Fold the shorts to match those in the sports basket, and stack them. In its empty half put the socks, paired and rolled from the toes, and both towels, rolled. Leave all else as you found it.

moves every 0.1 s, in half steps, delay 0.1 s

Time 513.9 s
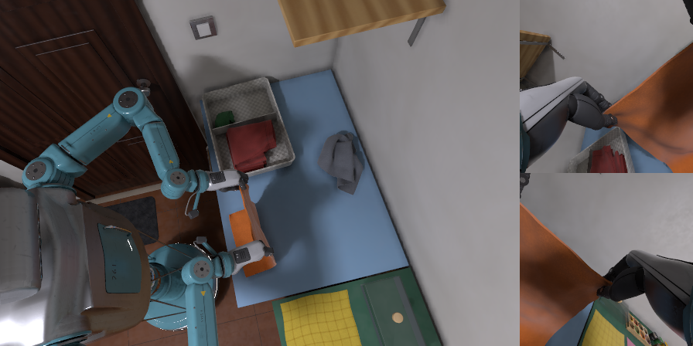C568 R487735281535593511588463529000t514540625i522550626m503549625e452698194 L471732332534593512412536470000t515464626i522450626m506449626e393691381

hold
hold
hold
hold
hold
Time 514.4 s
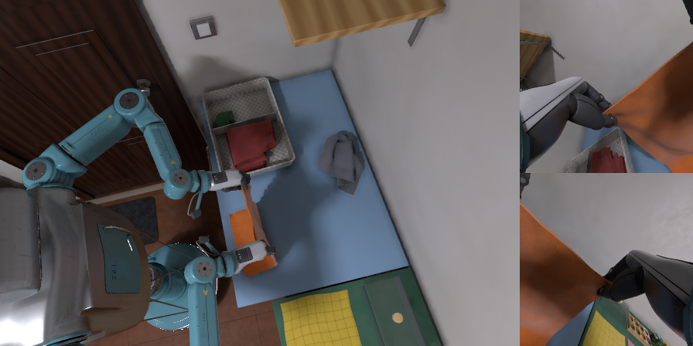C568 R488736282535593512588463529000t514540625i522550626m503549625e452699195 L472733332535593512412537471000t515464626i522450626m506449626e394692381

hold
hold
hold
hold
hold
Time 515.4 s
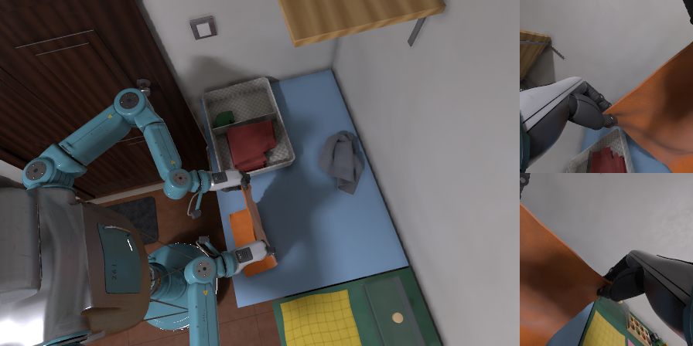C568 R488736282535593512588463529000t514540625i522550626m503549625e452699195 L472733332535593512412537470000t515464626i522450626m506449626e394692381

R520520504 L520522504
R534534507501500496500 L533536508499500496500
R541542509502498494500 L541544511500500494500
R544546512502498494500 L544550512
R546548513502500494500 L546548513502502494500
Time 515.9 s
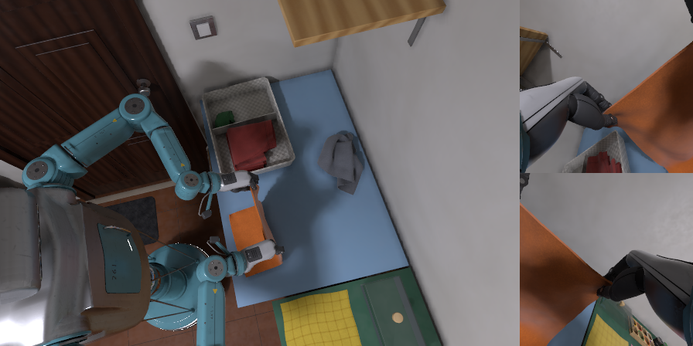C568 R497745284538591513587460530000t514540625i522550626m503549625e452704197 L480742334538592513413540470000t515464626i522450626m506449626e395698379

R546548513 L546548515502502494500e512522483
R546546515504500495500 L545548517502500494500
R546546515504500495500e500520525 L546548515502500494500
R546548515502500494500 L546548515502500494500
R548548515502500494500 L548548515
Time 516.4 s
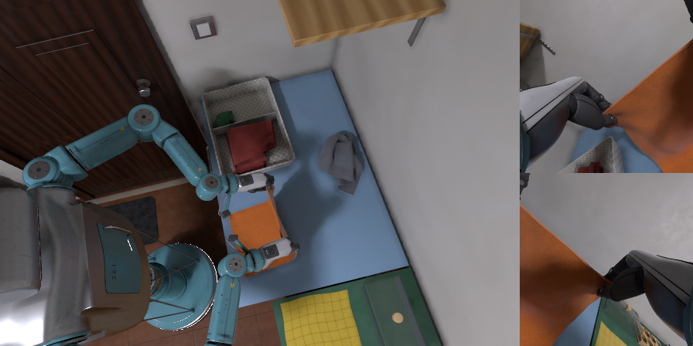C568 R510757288542590514585456528000t514540625i522550626m503549625e452710204 L493755338542590514415544472000t515464626i522450626m506449626e399705373

R546546515 L546546515501500496500
R536538512501500496500 L536538512500500494500
R527526509501500496500 L527526509
R513514504 L515512505
hold
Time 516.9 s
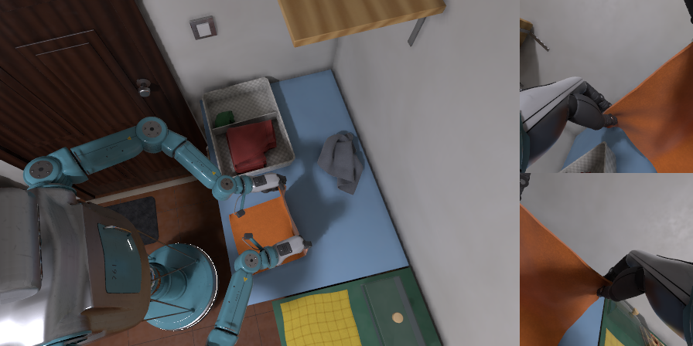C568 R518766291544588515584453528000t514540625i522550626m503549625e451715210 L501763341545588514416547472000t515464626i522450626m506449626e401711368

R500500500 L500500500
hold
hold
hold
R498500499 L498500499 B501500500
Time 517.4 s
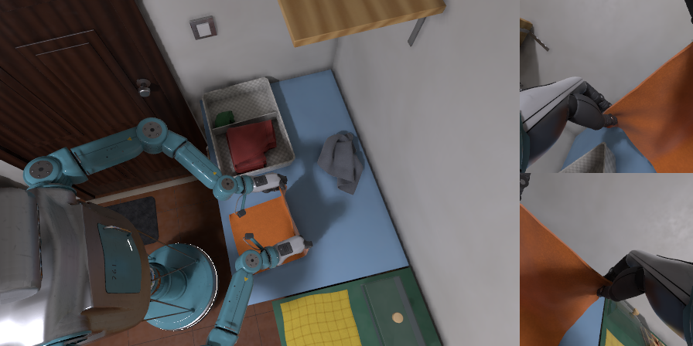C568 R518766291544588515584453528000t514540625i522550626m503549625e451716210 L501763341545588514416547472000t515464626i522450626m506449626e401711368

R496500499 L494500498 B503500500
R494500498 L492500499 B504500500
R490500497 L492500499e498494506 B505500500
R487500496 L489500496e498492506 B506500500
R485500495 L485500495 B507500500
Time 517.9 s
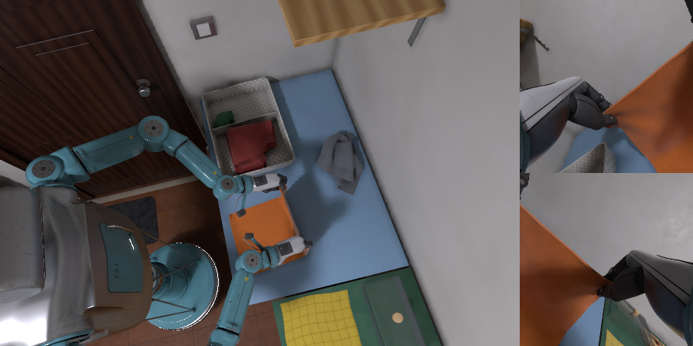C568 R518766291544588515584453528000t514540625i522550626m503549625e452716210 L501763341545588514416547472000t515464626i522450626m506449626e402711369

R485500493 L485500495 B508500500
R483500494 L483500494 B509500500
R479500493e500496487 L479500493 B511500500
R477502493e500496485 L477502493 B512500500
R478500491 L475502492 B512500500
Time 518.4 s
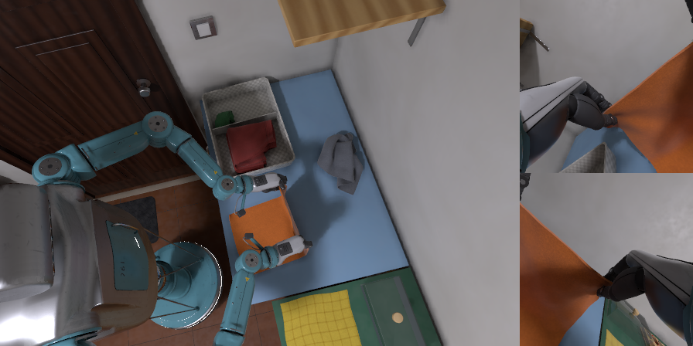C568 R518765291545588515584453528000t514540625i522550626m503549625e456716208 L501763341545588514416547472000t515464626i522450626m506449626e405711373

R475502492 L473502491 B513500500
R471500491 L471498491 B514500500
R471500491 L471500491 B515500500
R471500491 L471500491 B515500500
R470500490 L471500491e493496508 B516500500
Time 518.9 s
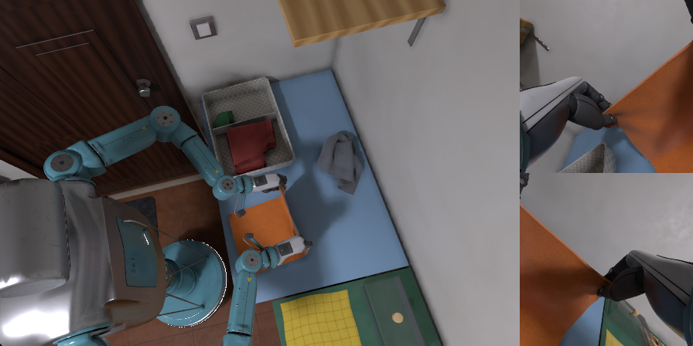C568 R518766291545588515584453528000t514540625i522550626m503549625e463717206 L501763341545588514416547472000t515464626i522450626m506449626e410712378

R468500490 L470500490 B516500500
R468500490 L468500490 B516500500
R468502490 L466502489 B516500500
R468500490e499500485 L468500490 B517500500
R468500490e498498487 L468500490 B517500500
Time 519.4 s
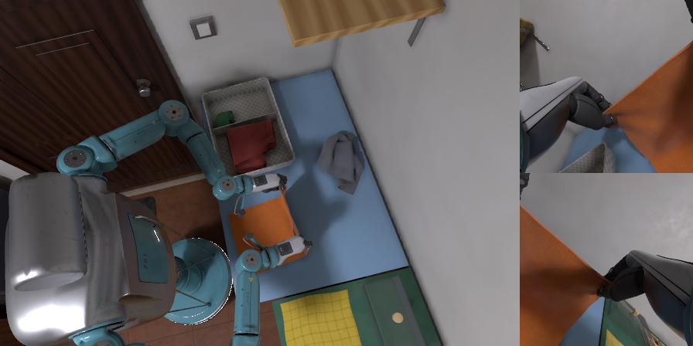C568 R518766291544588515584453528000t514540625i522550626m503549625e471718205 L501763341545588514417547472000t515464626i522450626m506449626e417712384

R470500490e496500486 L468500490 B517500500
R468502490e495502488 L468500490 B516500500
R468502490 L468502490 B516500500
R468500490 L470500490 B516500500
R470500490 L471500491 B515500500
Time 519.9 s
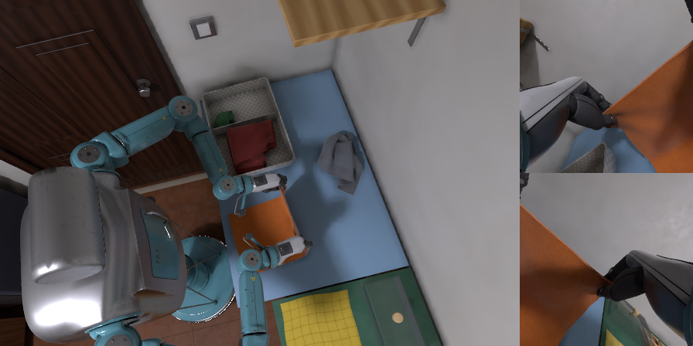C568 R518766291545588515584453528000t514540625i522550626m503549625e479718205 L501763341545588514416547472000t515464626i522450626m506449626e423714389

R471500491 L471500491e499498504 B514500500
R471500491 L471500491 B514500500
R475500492 L473500491502500501500 B514500500
R477500493 L477500493 B513500500
R477500493 L477500493 B511500500
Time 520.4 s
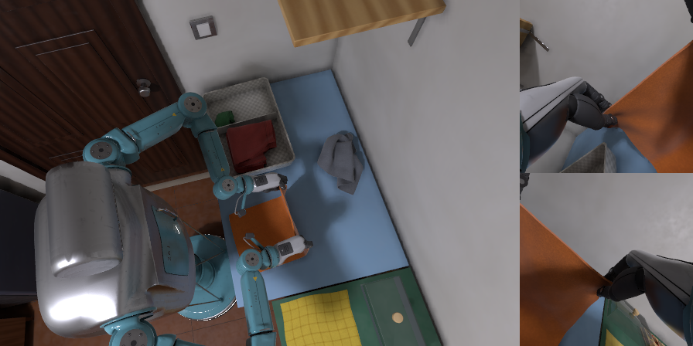C568 R519766291545588515584453528000t514540625i522550626m503549625e484720205 L502763341545588515416547472000t515464626i522450626m506449626e429714392

R478500491e497498495 L477500493 B510500500
R481500494 L481500494 B509500500
R485500495 L485500495 B509500500
R487502496 L487502496 B508500500
R489500496 L489500496 B506500500
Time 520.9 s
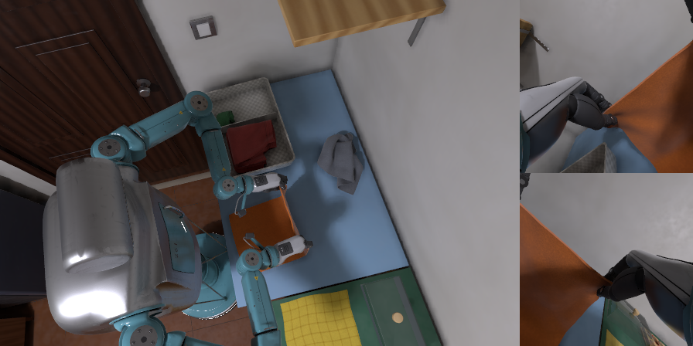C568 R519766291544588515584453528000t514540625i522550626m503549625e489720205 L502763341545588515416547472000t515464626i522450626m506449626e434715394

R490500497 L489500496 B504500500
R490498497 L490498497 B503500500
B503500500
R498500499
L500502500
